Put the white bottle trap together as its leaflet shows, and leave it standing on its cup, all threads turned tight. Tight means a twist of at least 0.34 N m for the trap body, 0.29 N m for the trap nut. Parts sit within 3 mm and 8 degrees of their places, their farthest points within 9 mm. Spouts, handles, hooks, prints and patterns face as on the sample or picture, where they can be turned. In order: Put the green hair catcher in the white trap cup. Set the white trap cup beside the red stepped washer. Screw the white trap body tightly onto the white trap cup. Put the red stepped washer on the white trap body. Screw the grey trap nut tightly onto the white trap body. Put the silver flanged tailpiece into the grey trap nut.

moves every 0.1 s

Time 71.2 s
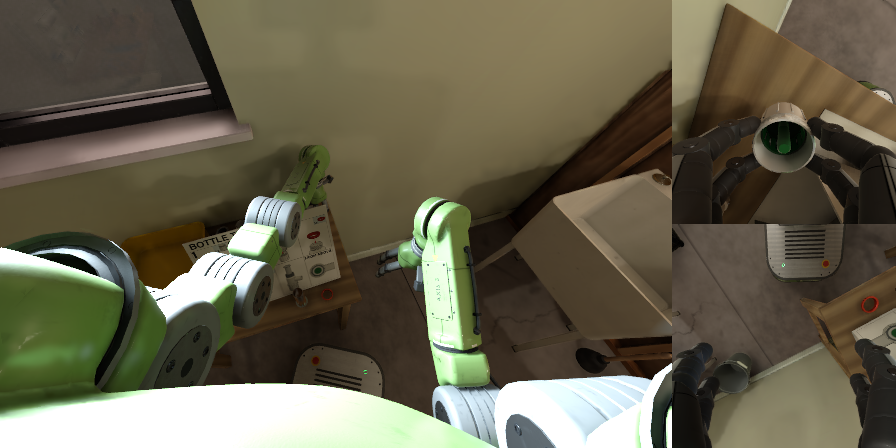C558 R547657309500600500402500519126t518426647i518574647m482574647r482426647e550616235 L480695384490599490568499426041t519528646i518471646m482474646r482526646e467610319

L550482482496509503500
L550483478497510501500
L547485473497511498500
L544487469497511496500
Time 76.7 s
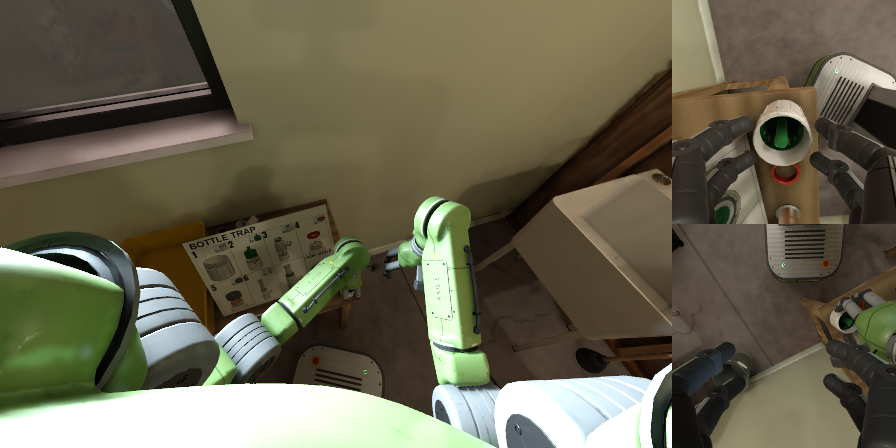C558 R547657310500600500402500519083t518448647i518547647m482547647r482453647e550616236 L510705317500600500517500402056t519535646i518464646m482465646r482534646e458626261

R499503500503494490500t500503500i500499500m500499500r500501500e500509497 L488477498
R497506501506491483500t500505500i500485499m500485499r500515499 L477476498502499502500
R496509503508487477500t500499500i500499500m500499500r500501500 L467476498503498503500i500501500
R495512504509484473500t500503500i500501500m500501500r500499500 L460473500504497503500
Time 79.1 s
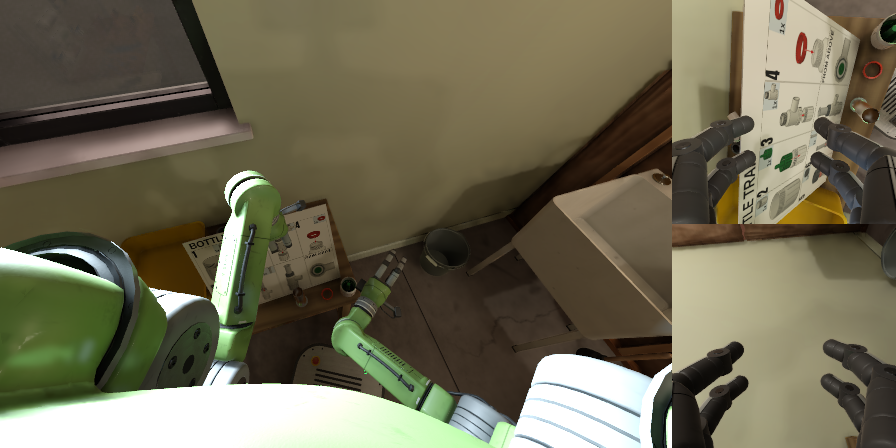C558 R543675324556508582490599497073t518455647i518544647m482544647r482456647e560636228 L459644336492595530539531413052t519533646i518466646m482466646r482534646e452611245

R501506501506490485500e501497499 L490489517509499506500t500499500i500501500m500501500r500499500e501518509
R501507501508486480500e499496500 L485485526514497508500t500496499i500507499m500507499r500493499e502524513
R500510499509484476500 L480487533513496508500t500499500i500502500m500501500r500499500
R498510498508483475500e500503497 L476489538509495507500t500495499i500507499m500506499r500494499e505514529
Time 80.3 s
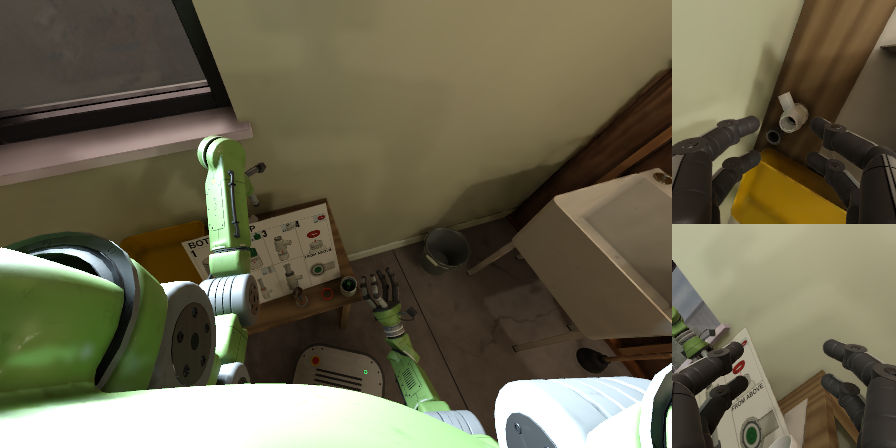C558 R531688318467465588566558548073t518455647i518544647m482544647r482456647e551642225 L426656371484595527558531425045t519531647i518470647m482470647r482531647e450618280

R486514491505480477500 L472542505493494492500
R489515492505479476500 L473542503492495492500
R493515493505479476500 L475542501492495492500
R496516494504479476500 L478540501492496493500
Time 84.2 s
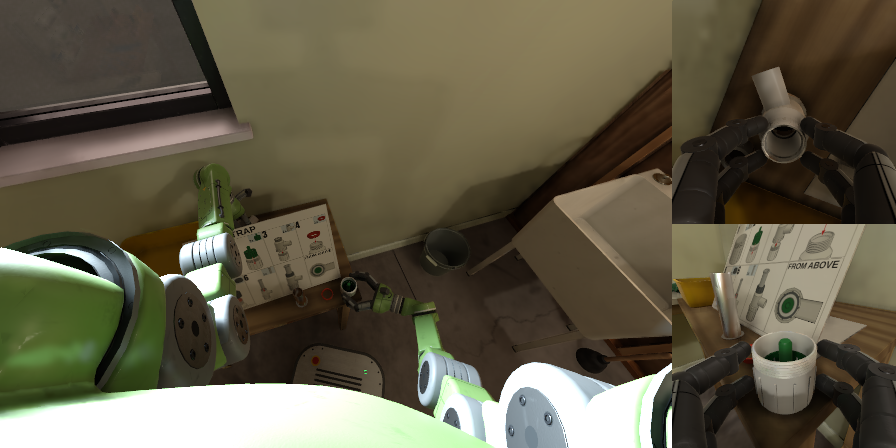C558 R512712316408514537538500593059t518463647i518538647m482538647r482462647e554643246 L410697372500600500568500427029t519522647i518477647m482476647r482524647e436618301

Rt500505500i500495500m500495500r500505500 Lt500494500i500503500m500505500r500495500
Rt500505500i500495500m500495500r500505500 Lt500500499i500500499m500505500r500495500
Rt500502500i500495500m500495500r500505500 Lm500505500r500495500
Rt500507498i500490498m500490498r500510498 Lm500500499r500498500
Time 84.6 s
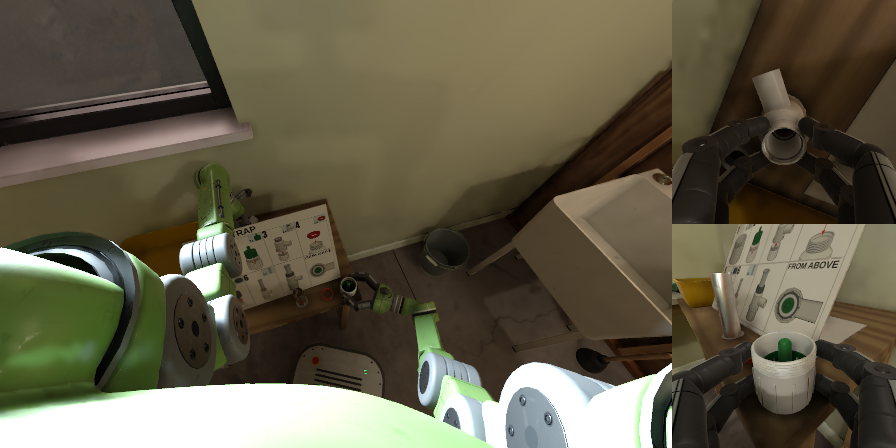C558 R512712316408514537538500593052t518466647i518534647m482535647r482466647e554643246 L410697372500600500568500427026t519520647i518479647m482480647r482520647e436618301

Rt500521494i500470491m500470491r500530491 Lt500485495i500520493m500519492r500481492
Rt500534487i500454479m500454479r500546479 Lt500474489i500534484m500533483r500468483
Rt500537484i500450475m500450475r500550475 L501498499t500477490i500531485m500530485r500470484
L502493499t499476488i500534482m500533482r500467482
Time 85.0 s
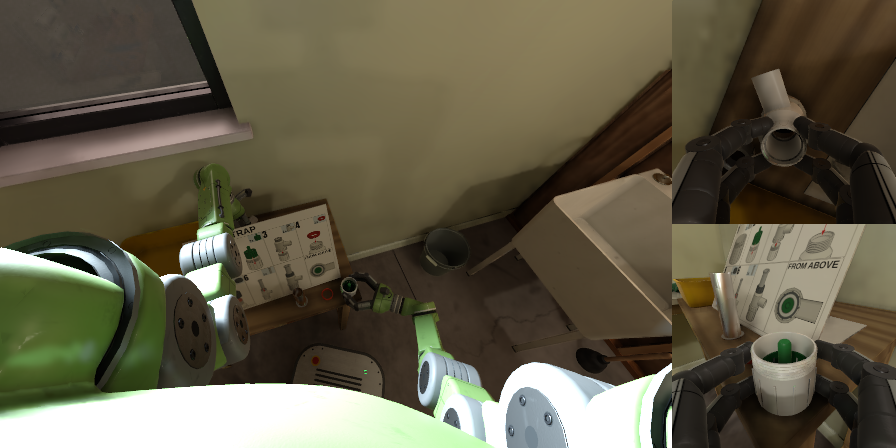C558 R512712316408514537538500593047t518469646i518532646m482533646r482468646e554643246 L410697372500600500568500427017t520516645i518483645m482484645r482516645e437618301

Rt500535485 L504486499501500500500t499477489r500468483
R501499499 L515480501505500501500
Rr500548476 L528476502509501502500
L539473504511503503500t499474487i500537479m500537479r500464480
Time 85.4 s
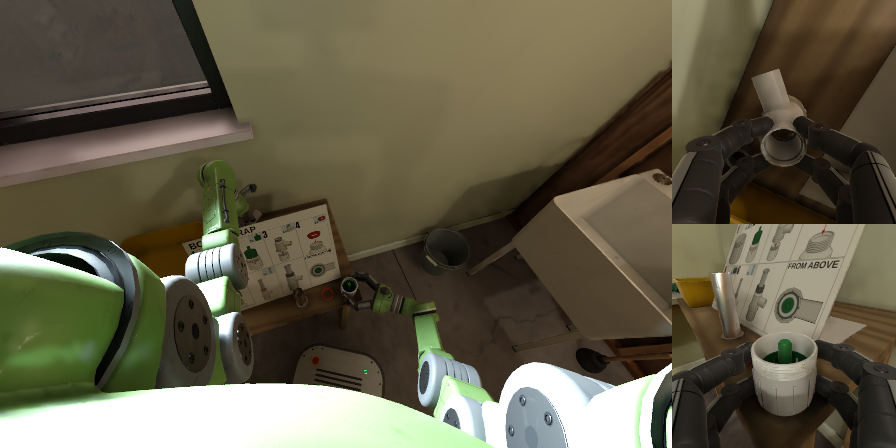C558 R512712316408514537538500593047t519469646i518532646m482533646r482468646e554643246 L418689373498600509567508427016t520515645i518483645m482484645r482516645e441619295

L545470506512504504500t499471484i500541474m500540474r500461475
L548470508510504503500t498469481i500545470m500544470r500457471
L548470509507505502500
L547470510504506502500t498470482
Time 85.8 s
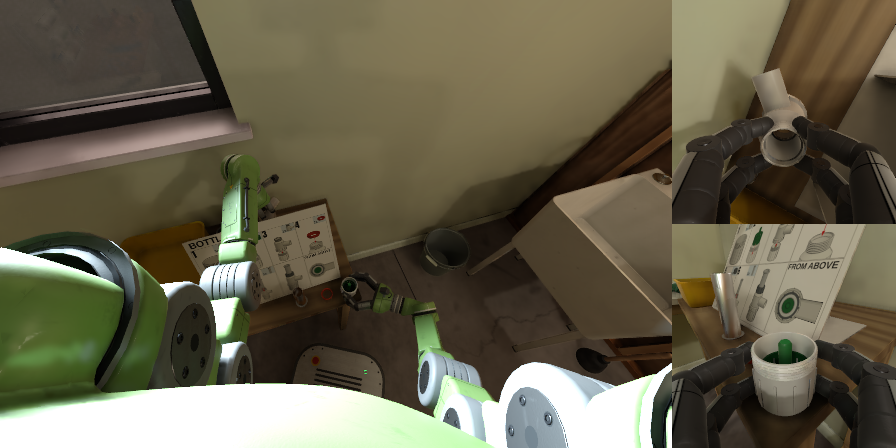C558 R511712316408514537538500593047t519469646i518532646m482533646r482468646e554643247 L437676378494597522562521424015t520514645i518483645m482484645r482516645e449620287

L546470510503506501500
Re500499500 L545469510502507501500e513492508
L546467509500507500500e513489513
L546467508499507499500
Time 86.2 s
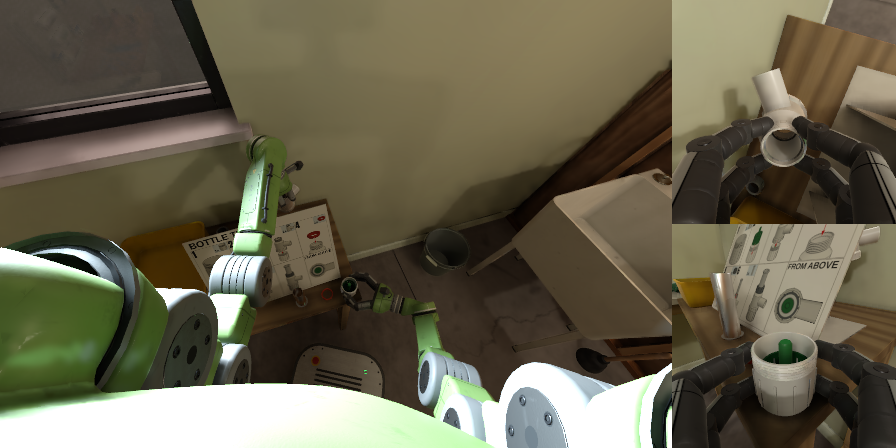C558 R512712316408514537538500593047t519469646i518532646m482533646r482468646e554643246 L454665381494597525555524420015t520514645i518483645m482484645r482516645e455616290

L546468507499508499500
L547469505499508499500
L548470503498508498500
L548472499499508497500
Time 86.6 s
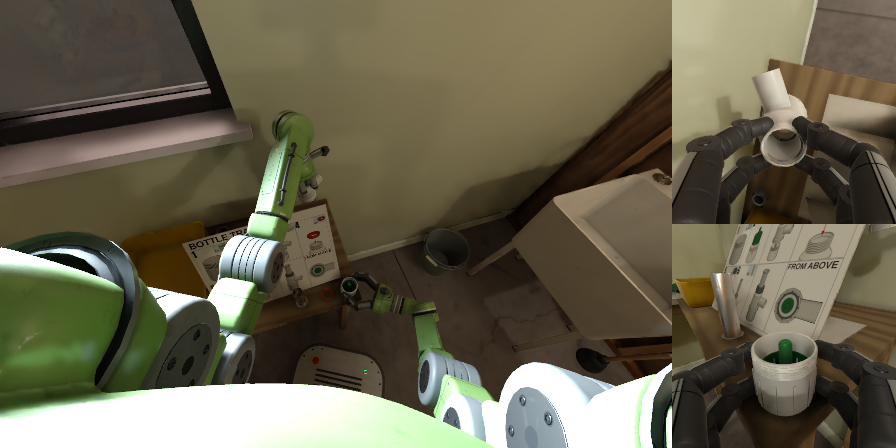C558 R511712316408514537538500593047t519469646i518532646m482533646r482468646e554643247 L474653384498597523546521414015t520514645i518483645m482484645r482516645e461609295

L549475494499509496500
L550480487501509496500m501544470r501458472
L550487480502509496500
Re500499501 L547496471504508497500e510510480
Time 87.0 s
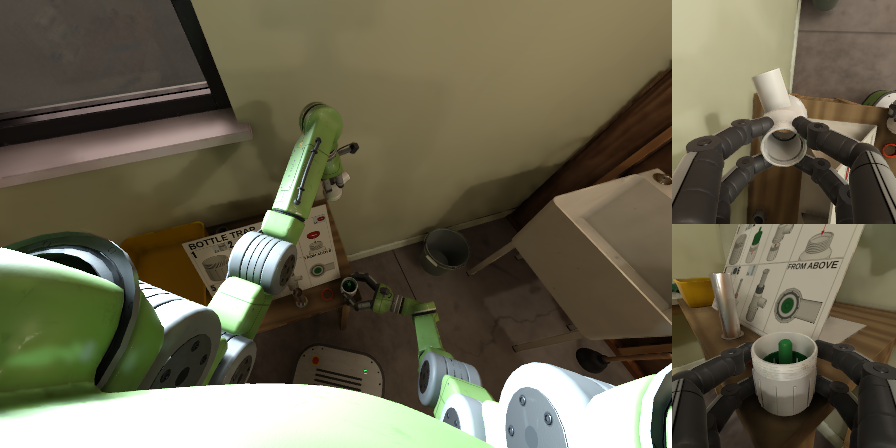C558 R511712316408514537538500593047t519469646i518532646m482533646r482468646e554643246 L498644378507597524534520408015t520514645i518483645m482484645r482516645e467605294

L542503465505508498500
L535512458505508499500
L528517455505508500500
L521522453503507501500
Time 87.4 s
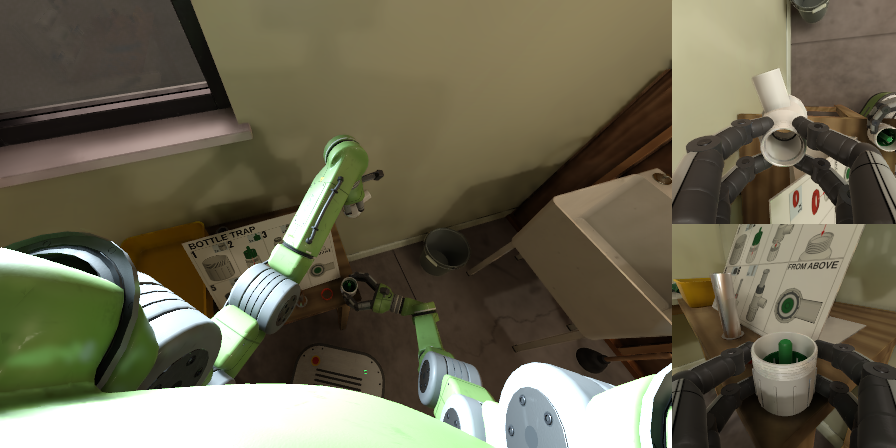C558 R511712316408514537538500593047t519469646i518532646m482533646r482468646e554643247 L512650361510595531523528407015t520514645i518483645m482484645r482516645e468612281

L516524452502506502500
L511527451499506503500
L506527451497506504500
L501527452494506504500
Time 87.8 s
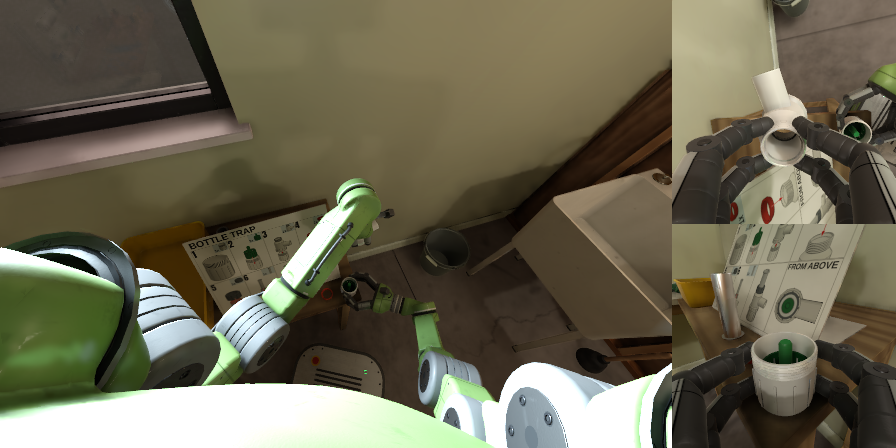C558 R511712316408514537538500593047t519469646i518532646m482533646r482468646e554643247 L516661341508595529514527405015t520514645i518483645m482484645r482516645e463617267

L498528452491505505500i501545470m501543471r501458473
L494527455488504505500i501545470m501543471r501458473
L490525460486504505500i501544470m501544470r501458473
L489523467485503504500
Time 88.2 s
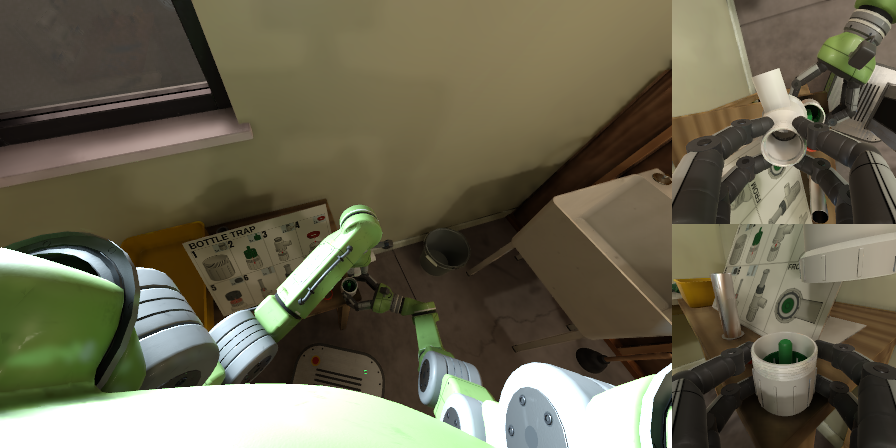C558 R511712317408514537538500593047t519469646i518532646m482533646r482468646e554643247 L513673323502599512506512401015t520514645i518483645m482484645r482516645e459618261

Re500499500 L489521474486501503500e499503499
L492519484490500502500i501545469m501543470r501458473e500504501
L496515492495500501500i501545469m501543470r501458473e501503501
L499508497i501544470m501543470r501458473e501501501
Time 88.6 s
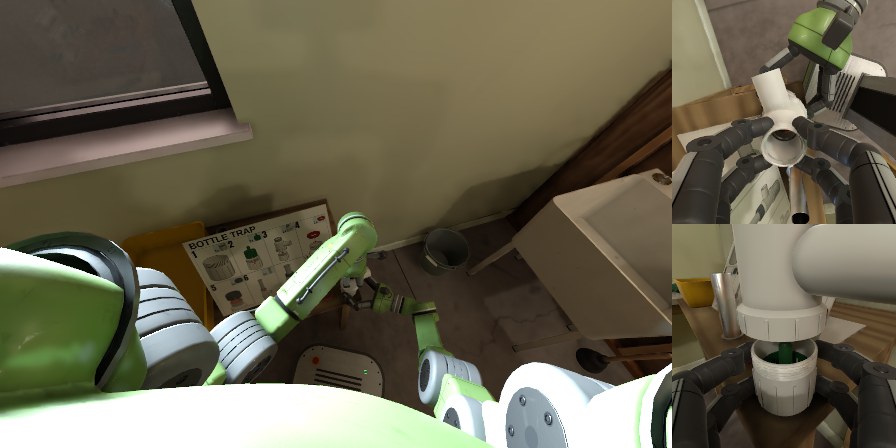C558 R511712316408514537538500593047t519469646i518532646m482533646r482468646e554643247 L511680317500600500506500400015t520514645i518483645m482484645r482516645e458619260

Li501544470m501544470r501458473e500501500
Li501544469m501544470r501458473
Li501545469m501543470r501458473
Li501544470m501543471r501458474
Lt498469481i501544470m501544470r501458473
L499500499i501544470m501544470r501458474
Li501544470m501543471r502458474
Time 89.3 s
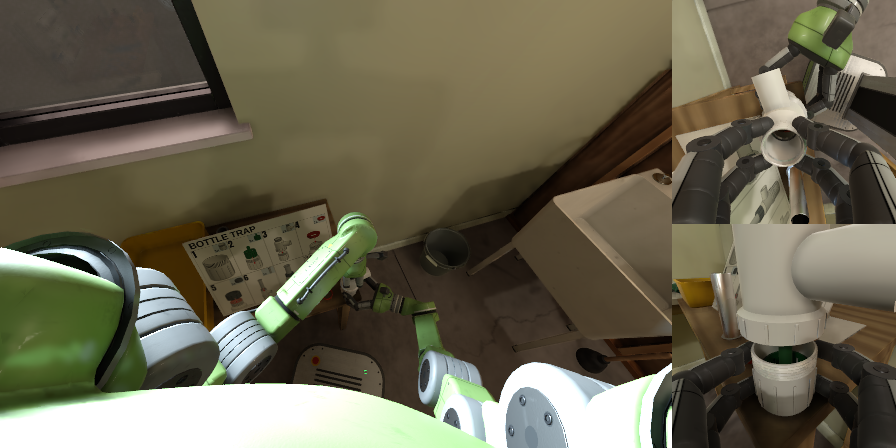C558 R511712316408514537538500593047t519469646i518532646m482533646r482468646e554643247 L511680317500600500506500400015t520514645i518483645m482484645r482516645e458619260

Li501544470m502543471r502458474
L499499499i502544470m502543471r502458474
Li502544470m502543471r502458474
Li502544469m502543470r502458473
Rt500490501i500496500r500548477 Li502544469m502543470r502458473
Rt500469498i500520501 Li502544470m502543471r502458474
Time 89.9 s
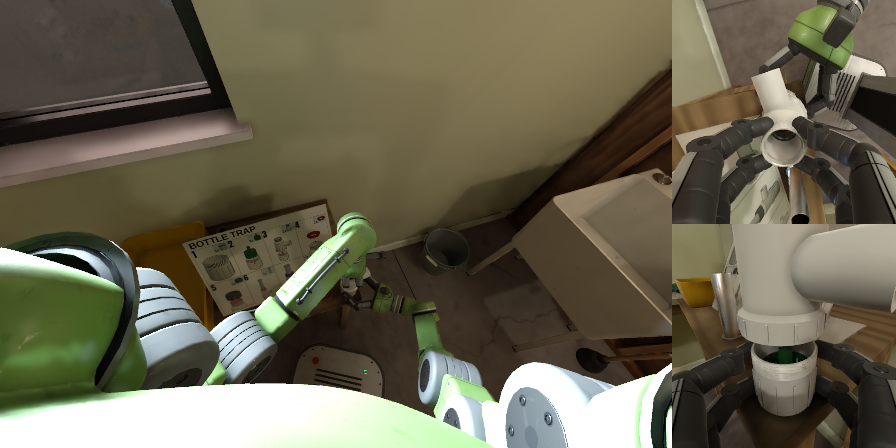C558 R511712316408514537538500593048t519468646i518532646m482532646r482468646e554643247 L511680317500600500506500400015t520514645i518483645m482484645r482516645e458619260

Rt500469498 Li502544470m502543471r502458474
Rt500471495i500520499r500549476 Li502544470m502543471r502458474
Rt500494500i500518498 Li502544470m502543471r502459474
Rt500505502i500509499 Li502544469m502543470r502459473
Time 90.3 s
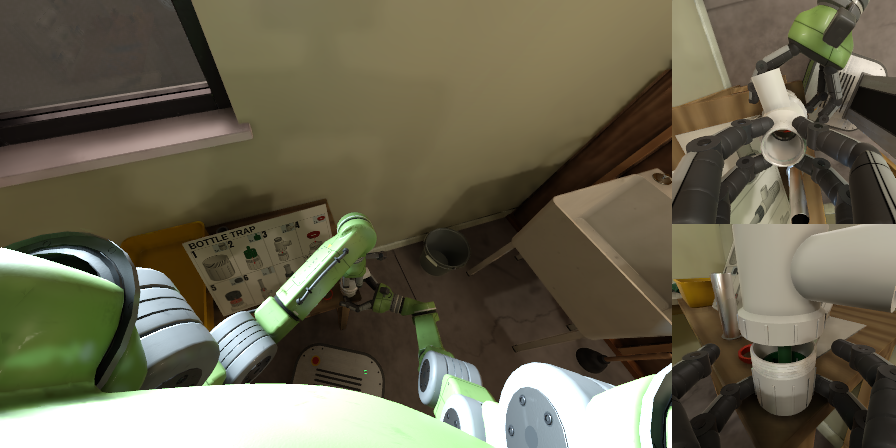C558 R511712316408514537538500593104t519434643i518554646m482532646r482468646e554643247 L511680317500600500506500400015t520514645i518483645m482484645r482516645e458619260

Rt500510503i500503500 Li502544469m502543470r502459474
Li502544469m502543470r502459474
Li502544469m502543470r502459474
Li502544469m502543470r502459474
Li502544469m502543470r502459474
Li502544469m502543470r502459474
Li502544469m502543470r502459474
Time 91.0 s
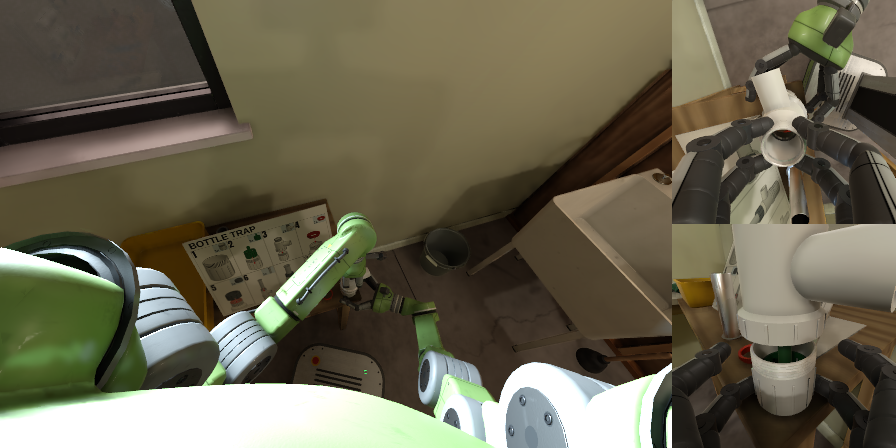C558 R511712316408514537538500593098t519444646i518558646m482532646r482468646e554643247 L511680317500600500506500400015t520514645i518483645m482484645r482516645e458619260

L500501499i502544469m502543470r502459474
L500503500i502545469m502543470r502459474
L499504499500499500500i502545469m502543470r502459474
L499505499i502545469m502543470r502459474
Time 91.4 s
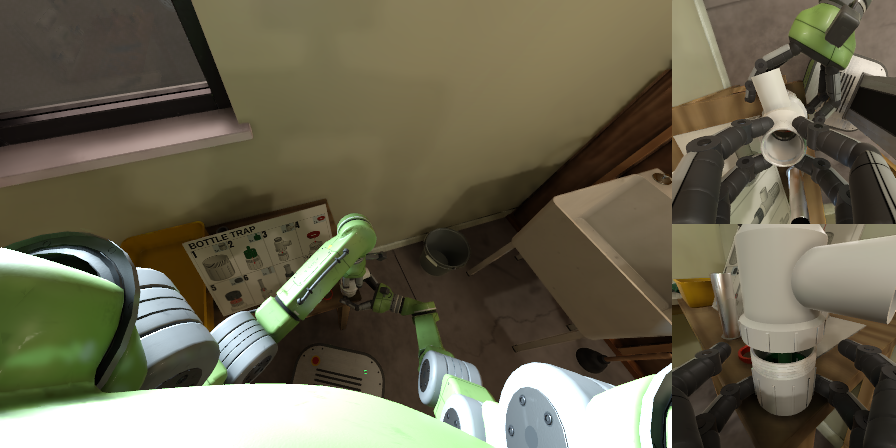C558 R511712316408514537538500593098t519444646i518558646m482532646r482468646e554643247 L510682317500600500507500400015t520514645i518483645m482484645r482516645e458620260

L500505499i502545469m502543470r502459474
L500505499i502545469m502543470r502459474
L500505499i502545469m502543470r502459474
L499505499i502545469m502543470r502459474
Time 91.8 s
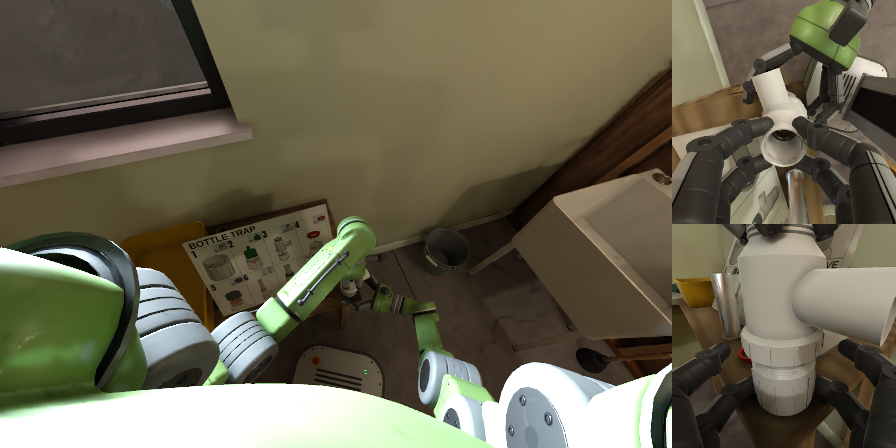C558 R511712316408514537538500593098t519444646i518558646m482532646r482468646e554643247 L511684317500600500507500400015t520514645i518483645m482484645r482516645e458621260

L500504499i502545469m502543470r502459474
L500503499i502545469m502543470r502459474
L500502499t497469481i502545469m502543470r503459474
L499501499500499500500i502545469m502543471r503459475
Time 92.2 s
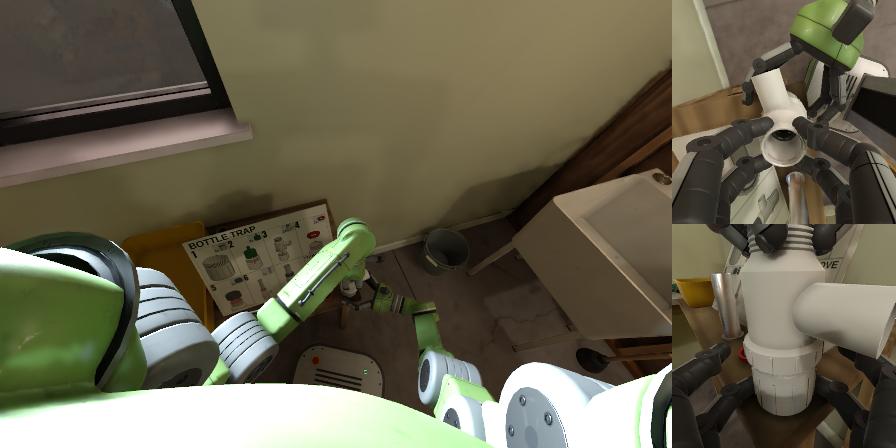C558 R511712316408514537538500593098t519444646i518558646m482532646r482468646e554643247 L511686317500600500507500400015t519514645i518483645m482484645r482516645e458621260

Li502545469m502543471r503459475
Lt498469481i502545469m502543471r503460476
Li502545469m502543471r503460476
L500500499500514500500t498473485i503540475m503538477r503465481
L500501498500535500500t498476487i503536479m503534481r503470485
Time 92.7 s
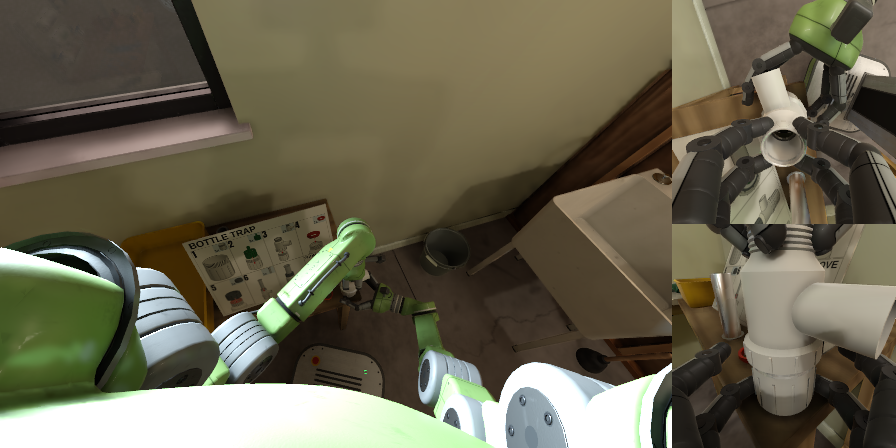C558 R511712317408514537538500593098t519444646i518558646m482532646r482468646e554643248 L511686317500600500500500400015t519515645i518483645m482484645r482516645e458621261

L499502498500549500500t498478489i503533482m503531484r503473488
L499502498500554500500t498480490i503530484m503528485r503476489
L499502498500555500500t498481491i503529486m503527487r503477491
L499501498500554500500t498482492i503527487m503525488r503478492
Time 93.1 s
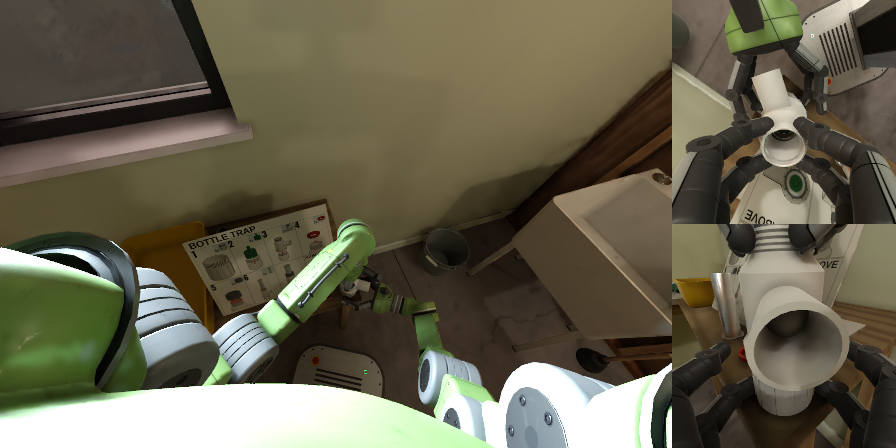C558 R511712317408514537538500593098t519444646i518558646m482532646r482468646e554643248 L511686317500600500433500426016t519515645i518483645m482484645r482516646e458624260

L499501499500554500500i503526487m503524489r503479492
L499502499500554500500t498482492i503526488m503524489r504480492
L499502499500555500500t498483492i503525488m503523489r504480492
L499502499500555500500i503525488m503523489r504480492
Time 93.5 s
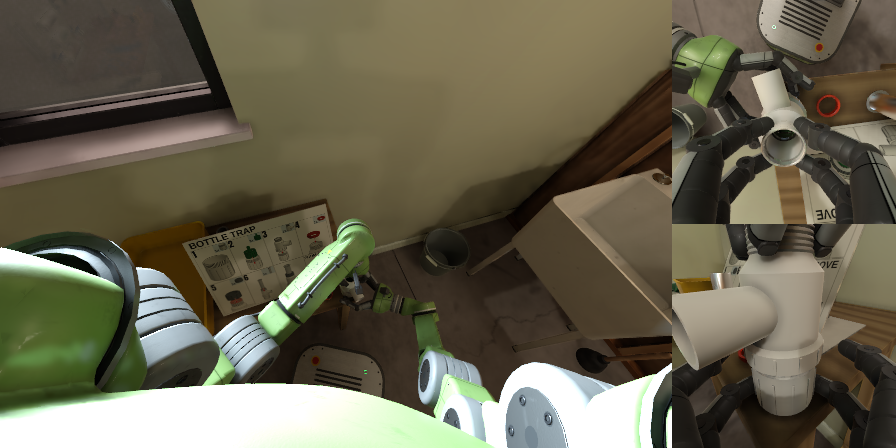C558 R511712317408514537538500593098t519444646i518558646m482532646r482468646e554643247 L511686317500600500400500494017t519516646i518483645m482484645r482517646e458626260

L499502499500555501500i503524489m503523490r504481493
L499502498500554501500i503524489m503522490r504481493
L499502498500554500500i503524489m503522490r504481493
L499502499500555500500i503524489m503522490r504481493
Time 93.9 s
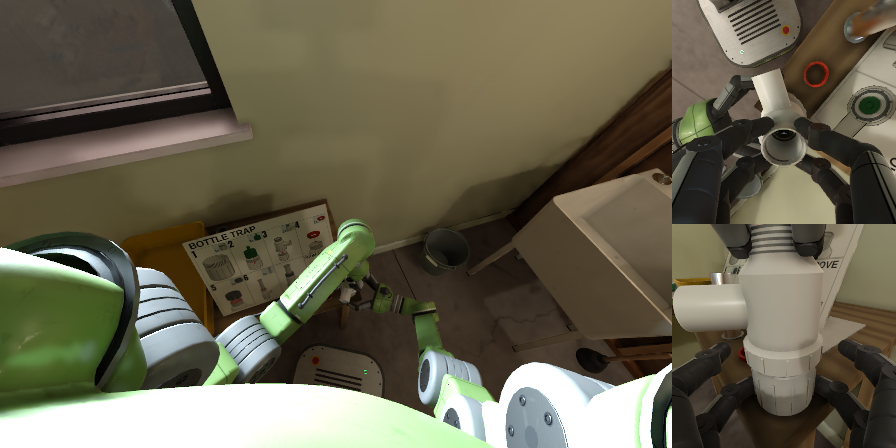C558 R511712316408514537538500593098t519444646i518558646m482532646r482468646e554643247 L511686317500600500425500566017t519516646i518483645m482484645r482517646e458629260

L499502499500555500500i503524489m503522490r504481493
L499502498500554500500i503524489m503522490r504481493
L499502499500554500500i503524489m503522490r504481493
L499501499500555501500i503524489m503522490r504481493
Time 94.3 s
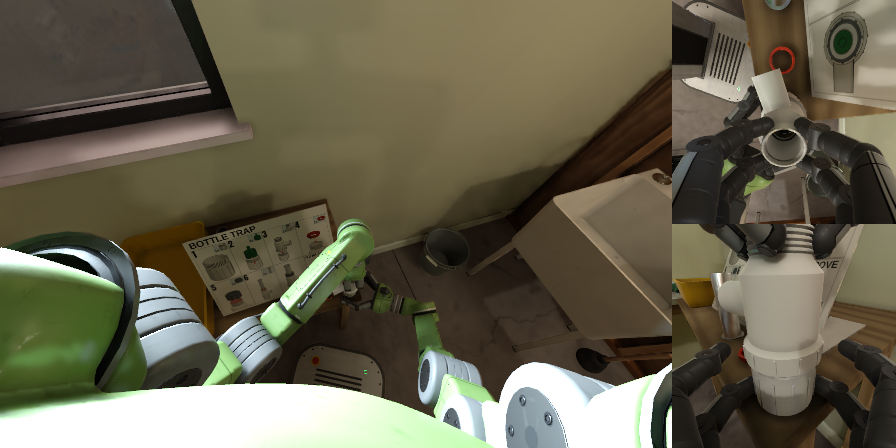C558 R511712317408514537538500593098t519444646i518558646m482532646r482468646e554643247 L511686317501600500494500600017t519516646i518483645m482484645r482517646e458631260

L499502498500555501500i503524489m503522490r504481493
L499502499500555500500i503523489m503522490r504481493
L499502499500555500500i503523489m503522490r504481493
L499501499500554500500i503523489m503522490r504481493
